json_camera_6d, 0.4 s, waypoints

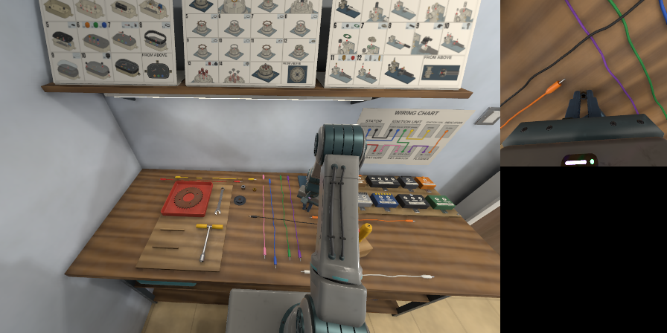R 283 209 896, 0 75 66, -82 -37 43, 12. Base. Head 2 41. Camera 761, 0 -75 -66
{"arm": {"position": [0.283, 0.209, 0.896], "rotation": [-0.566, 0.544, -0.620, -0.825, -0.368, 0.429], "gripper": 0.012}, "base": [0.000, 0.000, 0.000], "head": [0.040, 0.719]}

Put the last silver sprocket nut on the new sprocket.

{"arm": {"position": [0.285, 0.182, 0.878], "rotation": [-0.226, 0.641, -0.733, -0.974, -0.148, 0.171], "gripper": 0.000}, "base": [0.000, 0.000, 0.000], "head": [0.040, 0.719]}
